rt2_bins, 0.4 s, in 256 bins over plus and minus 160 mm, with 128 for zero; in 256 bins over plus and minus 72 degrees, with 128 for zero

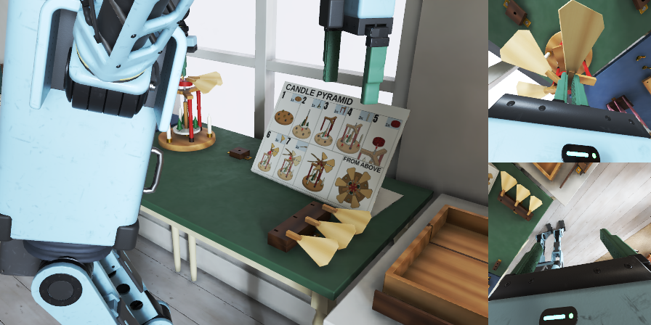R 352 -320 456, 0 0 -100, 0 -100 0, 110. L 230 651 262, 2 3 -100, -92 40 0, 9. Base. Camera 57 -886 613, 23 88 -41, 97 -25 0

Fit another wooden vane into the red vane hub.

0 128 128 128 128 128 128 0 128 128 123 126 130 128 255 128 128 128
